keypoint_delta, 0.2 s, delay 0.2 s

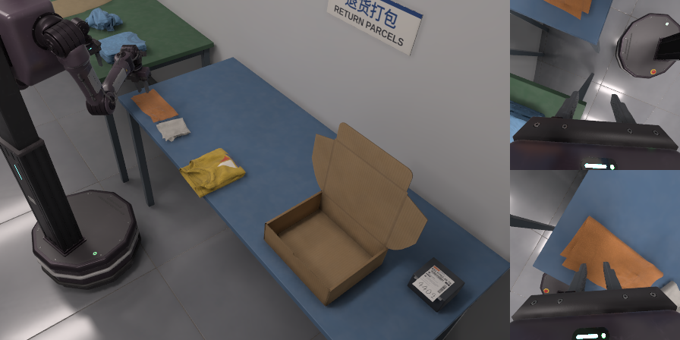R -495 1175 1731, 13 99 8, 97 -10 -23, 30. L -737 1112 1819, 9 100 3, -60 7 -80, 60. Base. Camera 2042, 2 70 71, 100 -4 0

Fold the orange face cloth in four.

R502508517498500507489504483 L498496503 B500500500
